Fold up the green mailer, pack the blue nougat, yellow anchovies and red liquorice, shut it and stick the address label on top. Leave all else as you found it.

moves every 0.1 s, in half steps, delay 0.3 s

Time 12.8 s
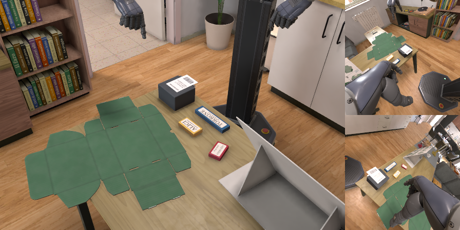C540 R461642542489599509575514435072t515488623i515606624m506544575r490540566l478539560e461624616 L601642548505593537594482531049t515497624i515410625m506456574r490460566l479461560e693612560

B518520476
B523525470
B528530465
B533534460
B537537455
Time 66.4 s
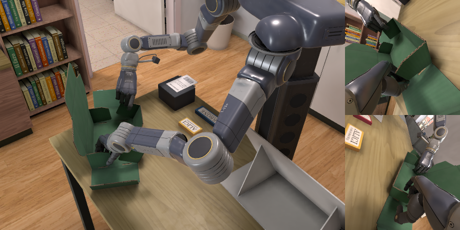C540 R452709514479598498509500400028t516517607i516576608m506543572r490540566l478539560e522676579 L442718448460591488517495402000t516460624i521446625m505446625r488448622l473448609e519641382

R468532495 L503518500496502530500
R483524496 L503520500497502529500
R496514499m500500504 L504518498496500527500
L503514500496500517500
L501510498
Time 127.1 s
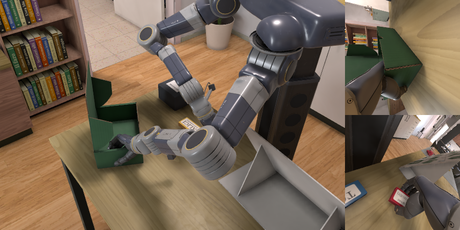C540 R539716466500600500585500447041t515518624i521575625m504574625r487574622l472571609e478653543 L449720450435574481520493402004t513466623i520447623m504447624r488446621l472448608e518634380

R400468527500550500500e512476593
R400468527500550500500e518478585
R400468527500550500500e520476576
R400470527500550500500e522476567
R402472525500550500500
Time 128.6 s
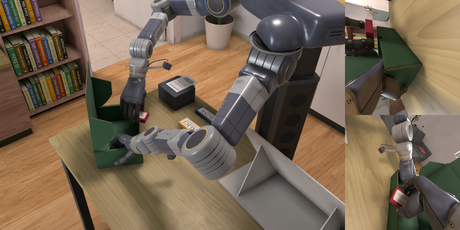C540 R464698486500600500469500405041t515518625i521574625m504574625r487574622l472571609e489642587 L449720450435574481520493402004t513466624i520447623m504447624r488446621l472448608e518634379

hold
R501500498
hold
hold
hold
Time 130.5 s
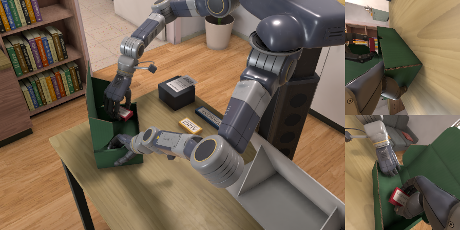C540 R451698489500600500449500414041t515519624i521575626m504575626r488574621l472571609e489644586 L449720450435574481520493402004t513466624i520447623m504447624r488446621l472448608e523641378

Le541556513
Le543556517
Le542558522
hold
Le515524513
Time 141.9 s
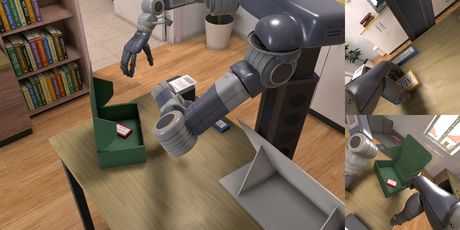C540 R467676529506599486435493424096t515489623i521604625m503604625r488605622l472603603e533634613 L515722496500600500423500436043t516485624i521426625m504427625r487427622l472430609e500649409

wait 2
L501480498
L501462498
L500452500
L495452496502496501500
L473458488500476500500e504476470
L450466479500454500500e516474449
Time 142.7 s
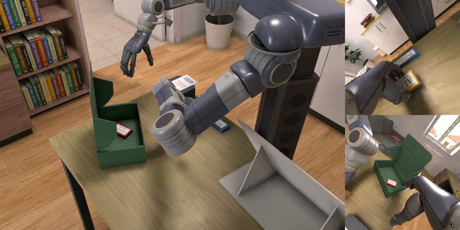C540 R467676529506599486435493424096t515489623i521604625m503604625r488605622l472603603e533634613 L515717496500600500423500436044t516485625i521427625m504427626r487427622l472431609e500647408

L439468473500444500500
L438468472500442500500
L436468473500440500500
L437468476499440502500e523474457
L438468475499442502500e518470466
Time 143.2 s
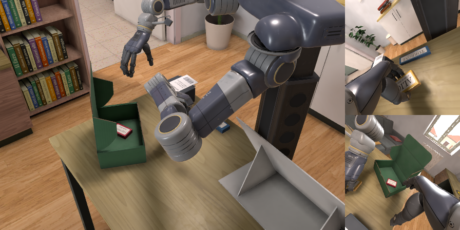C540 R467676529506599486435493424096t515489623i521604625m503604625r488605622l472603603e533634613 L503707491500600500449500414044t516485625i521427625m504427626r487427622l472431609e503641399

L438472475500442500500e517474470
L436480473502442501500e515478476
L436490473502442501500
L434496474500442500500
L434498474500442500500
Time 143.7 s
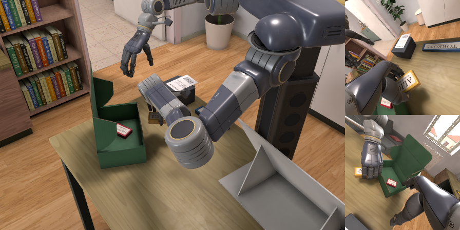C540 R467676529506599486435493424096t515489623i521604625m503604625r488605622l472603603e533634613 L486699485500600500502500400044t516485625i521427625m504427626r487427622l472431609e509635388

L434498474499442502500
L435498475499440502500
L435498475500440500500i499508499r501502499l500501500e496512507
L438498475500446500500
L462498484502466501500
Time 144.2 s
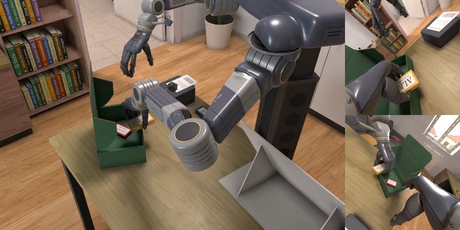C540 R467676529506599486435493424096t515489623i521604625m503604625r488605622l472603603e533634613 L467698477500600499554500416044t516485625i521427625m504427626r487427622l472431609e511633385

L489498494
L503498500499498502500
hold
L503498500
hold
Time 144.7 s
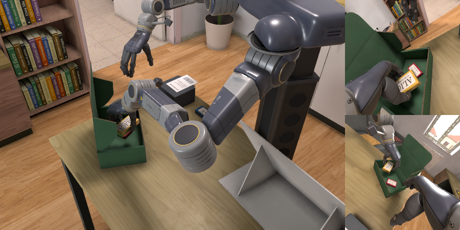C540 R467676529506599486435493424096t515489623i521604625m503604625r488605622l472603603e533634613 L456698473500600500578500438044t516485625i521426626m504427626r488427621l472431609e511637386

hold
L504498498
hold
hold
L503498500
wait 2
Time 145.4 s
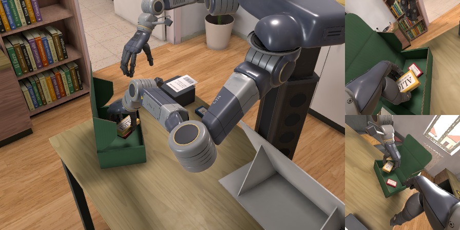C540 R467676529506599486435493424096t515489623i521604625m503604625r488605622l472603603e533634613 L456698473500600499578500437044t516485625i521426626m504427626r488427621l472431609e511637386

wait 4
Lm500505498r500501500l501501500
L501500498
L498526493
L493560484
L488578480
L487578479e509530508
L491560485
L498538493
L501524498
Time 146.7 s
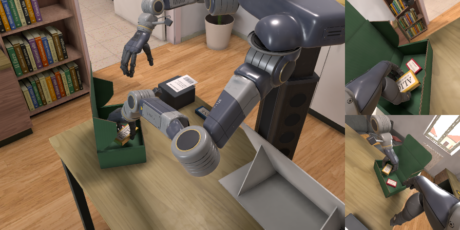C540 R467676529506599486435493424096t515489623i521604625m503604625r488605622l472603603e533634613 L454709471500600499578500437044t516485625i521426626m504427625r488427622l473432609e513642387

L503520500t499486498i500507499m500505499l499500500
L503512500t500494500i500503500m500502500r500501500l499500500
Lt500501500i500499500m500499500r500499500l500499500
Lt500502500i500498500m500498500r500498500l501498500
Lt500503500i500497500m500497500r500496500l501496500
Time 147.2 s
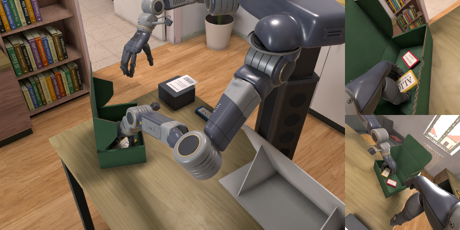C540 R467676529506599486435493424096t515489623i521604625m503604625r488605622l472603603e533634613 L453720469500600499578500437044t516485625i521426626m504427625r488427622l473432609e514647389

Lt500504500i500496500m500496500r500495500l500495500
Lt500507500i500491500m500491500r500490500l500485500
Lt500503500l499485500
hold
hold
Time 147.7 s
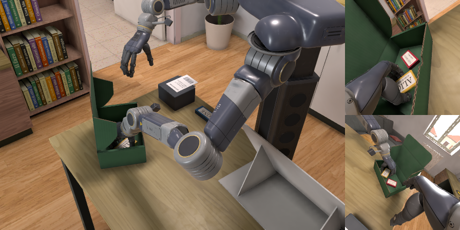C540 R467676529506599486435493424096t515489623i521604625m503604625r488605622l472603603e533634613 L453721469500600499578500437051t516489625i521423626m504423626r488423622l473428609e514647389

Ll500499500
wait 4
L503480500
L504460501
L512442505e495470488
L521430512e493466486
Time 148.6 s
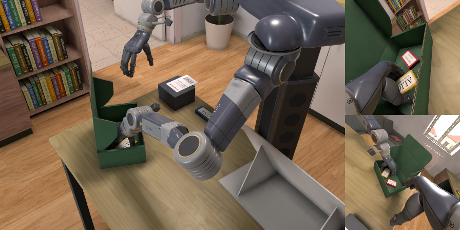C540 R467676529506599486435493424096t515489623i521604625m503604625r488605622l472603603e533634613 L453721469500600499578500437062t515492625i521415626m504416626r488415622l472413609e514647389

L527424514e492464488
L533428517501504498500m500499500r500499500l500499500e493468489
L555452527501524498500e496470489
L582480536500548500500
L592494539500558500500
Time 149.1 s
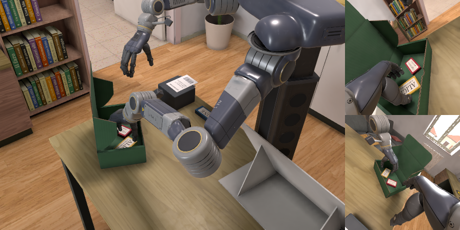C540 R467676529506599486435493424096t515489623i521604625m503604625r488605622l472603603e533634613 L457705471499600499578500437062t515492625i521415626m504416626r488415622l472413609e513640386

L592496539500560500500
L592496539500560500500e481470508
L593496541501558498500
L593496541500558497500
L592500539498560499500
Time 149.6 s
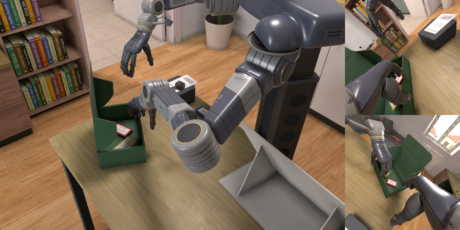C540 R467676529506599486435493424096t515489623i521604625m503604625r488605622l472603603e533634613 L477699480499600500547500412062t515492625i521415626m504415626r488414622l472412609e512633384

L592510539500560500500
L592522539500558500500e467518546
L590526538501558498500e465520554
L589528537501560498500e465524564
L588528538500560500500e466528573
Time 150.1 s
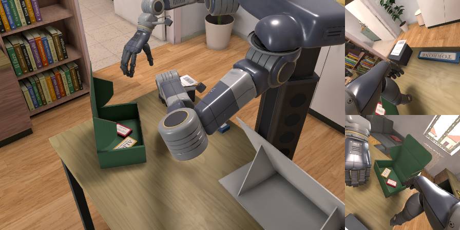C540 R467676529506599486435493424096t515489623i521604625m503604625r488605622l472603603e533634613 L502699491500600499493499400062t515492625i521415626m504415626r488414622l472412609e504631391

L590528538500558500500e468528583
L590526538500558500500e473530589
L583524535501554498500e480528590
L552514522501534498500
hold
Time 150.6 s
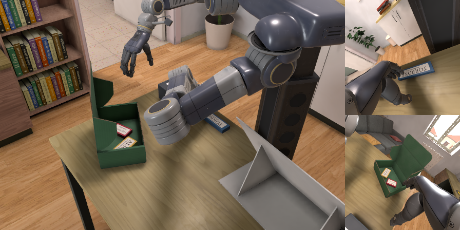C540 R467676529506599486435493424096t515489623i521604625m503604625r488605622l472603603e533634613 L526707502500600499441499419062t515492625i521415626m504415626r488414622l472412609e495637410

L501500498
hold
hold
hold
hold
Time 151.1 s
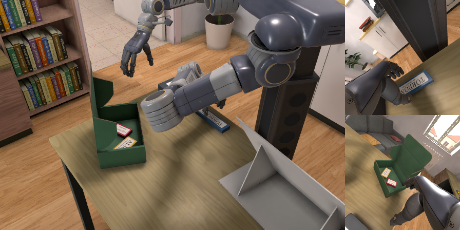C540 R467676529506599486435493424096t515489623i521604625m503604625r488605622l472603603e533634613 L537710507500600499422500438062t515492625i521415626m504415626r488414622l472412609e492641422

hold
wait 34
L504502498
L504522498
L503542500t500498500i500503500m500504500r500504500l500504500
L503544500500498500500t500490500i500511500m500512500r500512500l500511500
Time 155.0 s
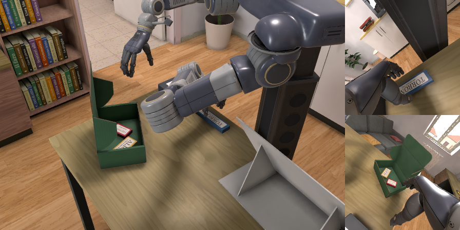C540 R467676529506599486435493424096t515489623i521604625m503604625r488605622l472603603e533634613 L537710507500600500422500437062t515492625i521415626m504415626r488414622l472412609e492641422

L501536498m500512500r500512500l500511500
L503528497t499490500i500512500m500513500r500512500l500510500
L503522497t499490500i500513500m500513500r500512500l500511500
L501512498t500500499i500514499m500500499l500511500
Lt501496499i500502499m500501499r500501500l500506500
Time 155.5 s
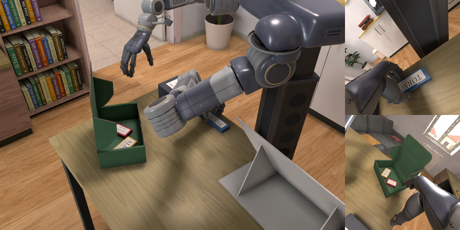C540 R467676529506599486435493424096t515489623i521604625m503604625r488605622l472603603e533634613 L537719507500600499423500437045t516485625i521424626m504425626r488424622l473422610e494646423

Lt501488497i500502498m500501498r500502499
Lt501481497i500503498m500504499
Lr500502499
Li500506499
hold
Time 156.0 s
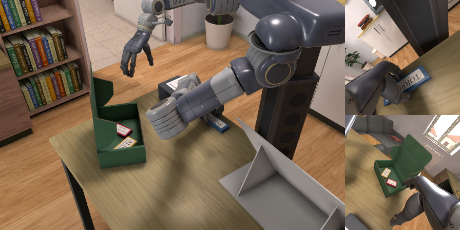C540 R467676529506599486435493424096t515489623i521604625m503604625r488605622l472603603e533634613 L537722507500600500423500437039t515484624i521431626m504430625r487431622l473434610e495648423

Lr500502499
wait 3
L501498498r501501500
L501482498e492484501
L501462498
L501452498
L497454497502496501500
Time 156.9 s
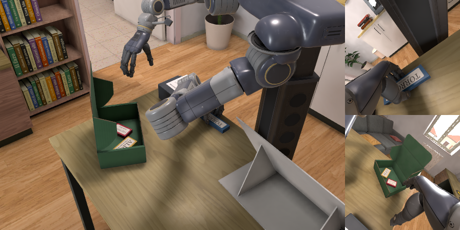C540 R467676529506599486435493424096t515489623i521604625m503604625r488605622l472603603e533634613 L537721507500600499423500437037t516482624i521430626m503430625r488430622l473434610e495648423

L469460490500474503500
L440468482499450502500t500486497i499507498m501505498e508472437
L429474476500440500500e516472427
L428474474500438500500
L428474477499438502500
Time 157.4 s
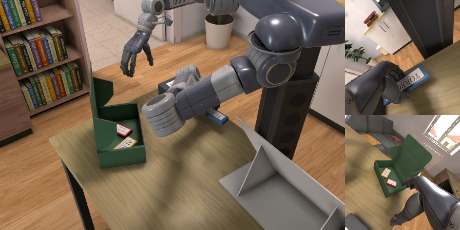C540 R467676529506599486435493424096t515489623i521604625m503604625r488605622l472603603e533634613 L532710506499600500432499427037t516481624i521430626m503430625r488430622l473434610e493641419

L430474478499438502500
L428472477499438502500
L428472477499438502500
L428474477499438502500
L428476477499438502500
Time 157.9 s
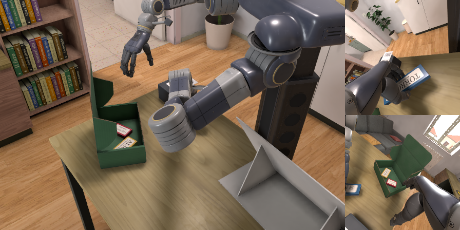C540 R467676529506599486435493424096t515489623i521604625m503604625r488605622l472603603e533634613 L512703500500600499483499401037t516481624i521430625m504430625r488430622l473434610e499636401

L427484476499440502500e521520484
L428492477500440503500e518526494
L425496477500438503500e515532504
L425498477499438502500e508534512
L427500476499438502500e502530520
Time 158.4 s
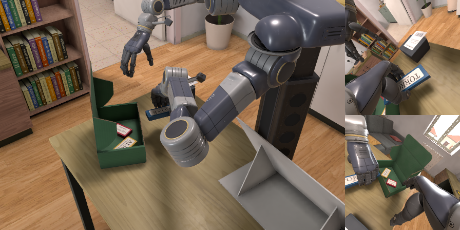C540 R467676529506599486435493424096t515489623i521604625m503604625r488605622l472603603e533634613 L491698493500600497540498408037t516481624i521430625m504430625r488430622l473434610e506639393

L427500476499438502500e495526525
L425498477499438502500e490522531
L425498477499438502500e485518534
L425498475499440502500e481512539
L431500477499444502500e478508539
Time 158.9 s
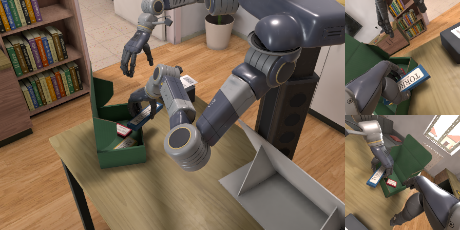C540 R467676529506599486435493424096t515489623i521604625m503604625r488605622l472603603e533634613 L470698487500600497584498446037t516481624i521430625m504430625r488430622l473434610e508647396

L459498487500464503500t499486498i500507499r500502499
L488498495
hold
hold
hold
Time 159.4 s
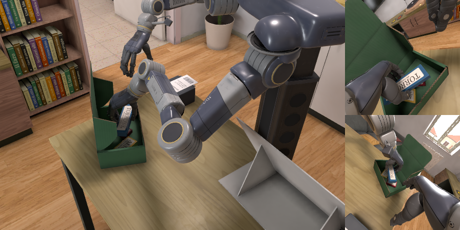C540 R467676529506599486435493424096t515489623i521604625m503604625r488605622l472603603e533634613 L454698482501600497599499488037t516481624i521430625m504430625r488430622l473434610e504651405

hold
hold
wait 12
L493528496
L485558496
L484566494e509518508
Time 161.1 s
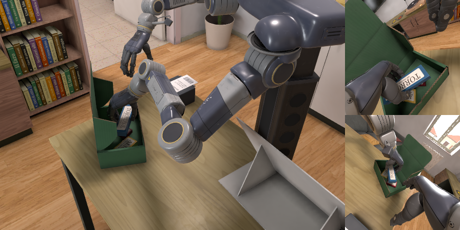C540 R467676529506599486435493424096t515489623i521604625m503604625r488605622l472603603e533634613 L454698482501600497599499488037t515482624i521430625m504430625r488430621l473434610e504651405

L487556494
L493540496
L501524498
L503516500
L503516497t500490498i500505499m500504499r500501500
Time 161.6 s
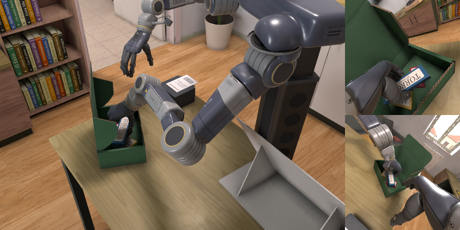C540 R467676529506599486435493424096t515489623i521604625m503604625r488605622l472603603e533634613 L450712481501600496599499488037t515482624i521430625m504430625r488430621l473434610e506655406

Lt500496500i500502500m500501500
L501502498t500501500i500499500m500499500r500499500l500499500
Lt500502500i500498500m500498500r500498500l500497500
Lt500503500i500497500m500497500r500496500l500496500
Lt500504500i500496500m500496500r500495500l500495500
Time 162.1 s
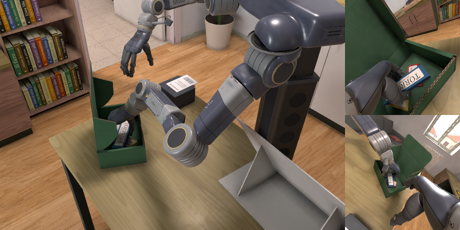C540 R467676529506599486435493424096t515489623i521604625m503604625r488605622l472603603e533634613 L450716481501600497599499488038t515483624i521429626m504429625r488430622l473434610e507657407

Lt500507500i500491500m500491500r500491500l500485500
Lt500503500
Lr500495500
Lt500499500l500497499
Lr500499500
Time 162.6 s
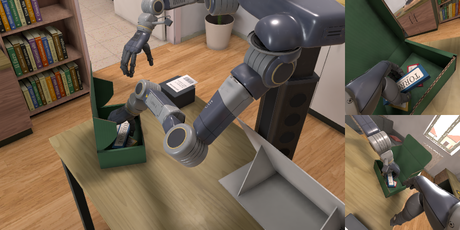C540 R467676529506599486435493424096t515489623i521604625m503604625r488605622l472603603e533634613 L450717481501600497599499488052t515489625i521422626m504422625r488421622l472421610e507657407

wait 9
R489472463497500497500t500501501i500499501m501499501r500499500l500499501 L504482498
R476448426495500493500t500498500i500502500m501502501r500502500l500501499 L506464499
R470438411495498493500e382464473 L514452496e489480491
R470438411495498493500m500502500e389460465 L524448493
R472438412494498492500l500500501e396462456 L536442494
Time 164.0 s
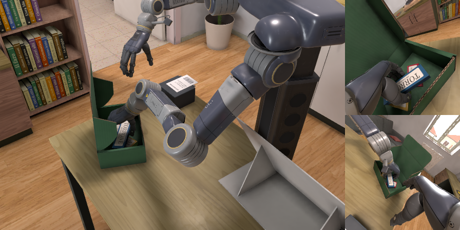C540 R466674526506599485435493424096t515489623i521604625m504604625r488605622l472603603e529633613 L450715481501600497599499488055t515489625i521419626m504419625r488418622l473416609e507657407

R473438413492498494500e405464448 L546442488499500502500
R473438413494498495500l499500500 L554460469498500512500
R470440413494498495500l500501499 L562482450497500523500
R472440412495498493500 L567492441496498527500e561512439
R468442416495500493500 L562492437498498524500e565502437
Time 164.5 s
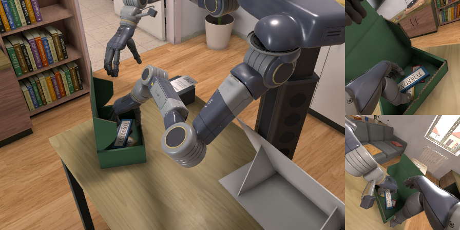C540 R457657502514597480436493423096t515487623i521606624m504606626r488607622l472604603e500623603 L457701480500600496599500488055t515489625i521419626m504419625r488418622l473416609e507652402

R445462441495500496500 L539494428512494510500e581488424
R422484469 L516498417528488494500e600474416
R407496483 L503500412533486485500e607462420
R406496485 L496500417536484485500t500504500i500496500m500496500r500496500l500496500e602458436
R409496485 L482502441533482488500t500512500i500487500m500487500r500487500l500491499
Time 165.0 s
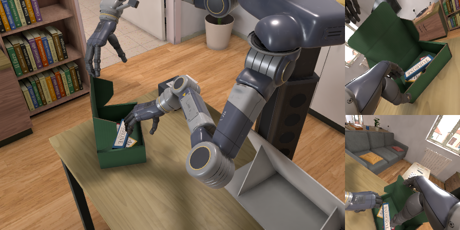C540 R447643480520595476437494423096t515488623i522606624m504606626r488607622l473601604e481615584 L471697464481598498598519491055t515489625i521419626m504419625r488418622l473416609e524653385

R416494485e473496442 L463504467530482491500t500518500i500485500m500482500r500485500l500487496
R447498492e484492463 L453504482528482492500i500488500r500488500
Re496496489 L453504485528480492500i500493500r500492500l500494497
L458504491525482495500r500496500
L464506499521486497500
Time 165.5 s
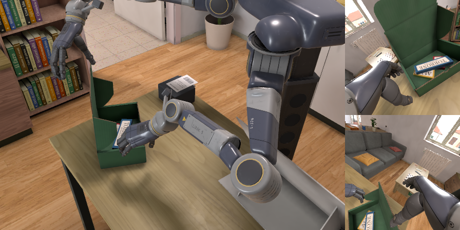C540 R422641475521595476437494422096t515488623i522606624m504606626r488607622l473601604e473615569 L468698447490596526599508510078t515500625i521407626m504407626r488407622l472406607e545646372

L476512514513492497500
L488516527
L498516522
R502498501 L501514508
L503514503i500500499
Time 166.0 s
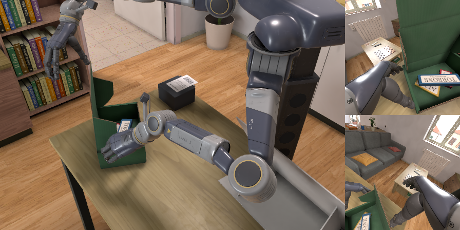C540 R420641475520595475437493423096t515488623i521606624m504606626r488607622l473601604e472614568 L457700447490589544597498524092t515507625i521400626m504400625r488399622l473402606e543650374

L503516503
L503516503t499496501i500501500m500501500
Lt499491502i499503501m500502500
hold
Lt498492501
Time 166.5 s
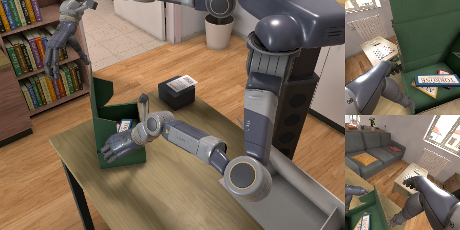C540 R420641475520595475437493423096t515488623i521606624m504606626r488607622l473601604e472614568 L456703449490589545597498525094t517508624i522400625m504400625r488399622l473402606e542653376

Lt498493501i499503501
Lt498494501m500499500
R500498503 Lt498494501i499502500
R501498506 Lt498495501
Lt498496501i499501500m500499500
hold
